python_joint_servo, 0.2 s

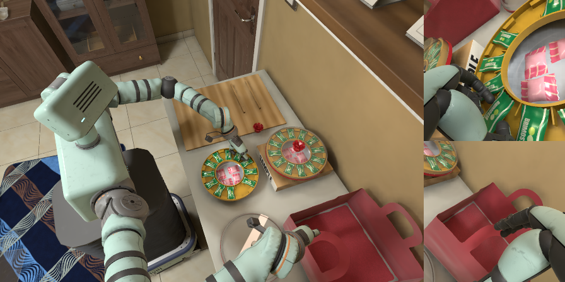R joints 57 121 -45 105 127 -61 27, 448 -484 258, 0 0 -100, 100 0 0, 81, tips 13 -10 103, 18 89 104, 3 90 105. L joints 75 23 -60 86 82 -70 29, 506 -96 42, 0 -1 -100, -44 90 0, 16, tips 14 -19 91, 14 -59 92, 6 -37 55. Torso joints 224. Base. Camera 229 -534 955, 20 51 -84, 90 -43 -5
right.servo_j([0.996, 2.105, -0.794, 1.834, 2.211, -1.073, 0.469])
right.gripper.move(0.081)
right.move_thumb(0.013, -0.010, 0.103)
right.move_index(0.018, 0.089, 0.104)
right.move_middle(0.003, 0.090, 0.105)
left.servo_j([1.310, 0.408, -1.053, 1.502, 1.434, -1.229, 0.510])
left.gripper.move(0.016)
left.move_thumb(0.014, -0.019, 0.091)
left.move_index(0.014, -0.059, 0.092)
left.move_middle(0.006, -0.037, 0.055)
torso.move(0.224)
base.move(0.000, 0.000, 0.000)

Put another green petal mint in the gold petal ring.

right.servo_j([0.996, 2.105, -0.793, 1.835, 2.211, -1.073, 0.470])
left.servo_j([1.310, 0.431, -1.050, 1.526, 1.434, -1.241, 0.552])
left.gripper.move(0.020)
left.move_thumb(0.014, -0.016, 0.090)
left.move_index(0.014, -0.062, 0.092)
left.move_middle(0.006, -0.037, 0.056)
